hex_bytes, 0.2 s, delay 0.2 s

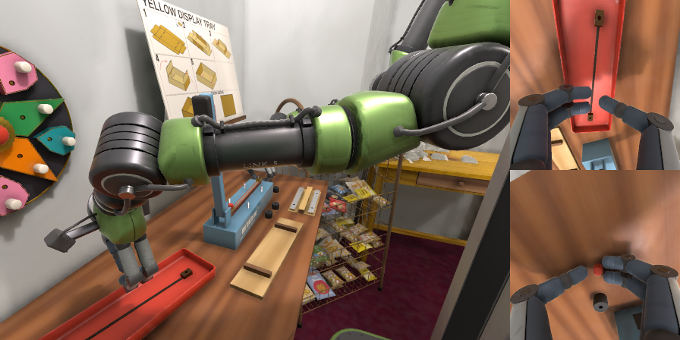R 26 382 891, 0 100 0, 81 0 -59, 18, tips 0 -18 129, 12 17 130, -12 18 131. L -196 304 318, -5 100 4, -75 -7 65, 9, tips 0 14 129, 12 -13 131, -12 -13 131. Base. Camera 382, 1 35 94, 100 -2 0

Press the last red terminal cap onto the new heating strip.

800800800800800800E3280082E7FF8007D28018007C77FB800800800800800800ED8800800800800800800800800800800800800
